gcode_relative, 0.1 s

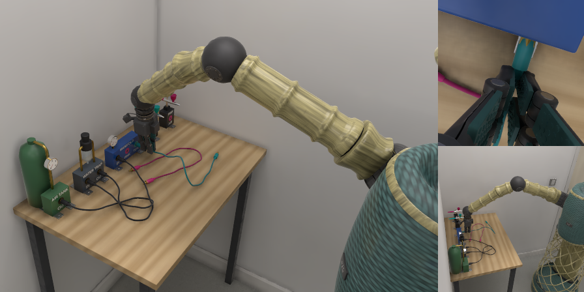R 807 -637 899, -4 -13 -99, -36 -92 14, 6. Base. Camera 478 685 1856, 4 -82 -57, -99 -11 9

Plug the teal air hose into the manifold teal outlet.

G91 G1 X0.5 Y-0.3 Z1.0 A3.0 B-0.7 C-0.2 S0.3
M100 (base) 0.1 0.0 0.0
